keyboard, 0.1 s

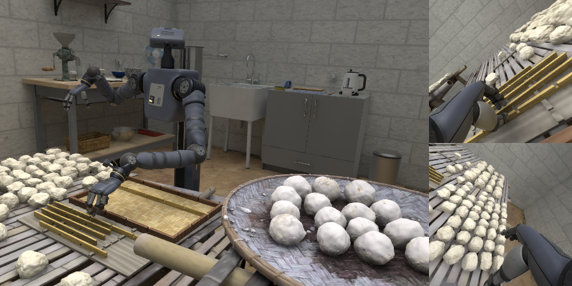R -738 302 1796, 0 100 0, -71 0 -71, 96, tips 15 -12 123, 21 106 124, 4 106 125, -13 107 122, -28 104 102. L -406 565 1100, -15 96 -25, 49 29 82, 12, tips 15 -33 124, 24 -60 125, 6 -61 125, -10 -40 66, -22 -39 60. Base. Camera 623, 1 25 97, 100 -6 0

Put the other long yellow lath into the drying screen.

L> f3 x1
